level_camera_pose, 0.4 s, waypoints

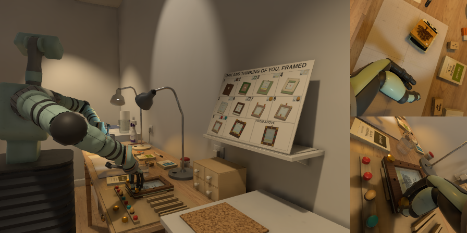R -172 396 924, 0 100 0, 43 0 90, 18, tips 12 21 105, 18 53 106, 3 52 105. L -357 332 1386, 88 42 23, 47 -85 -24, 13, tips 10 -16 105, 17 -43 105, 3 -42 105. Base. Camera 445, 0 9 100, 100 1 0
R457599481500600500543500590018t500500500i500500500m500500500 L411583596588542523547415476013t500500500i500500500m500500500 B500500500

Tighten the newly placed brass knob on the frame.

R457599481500600500543500590001t504532485i499481491m501491495 Li500501500m500501500
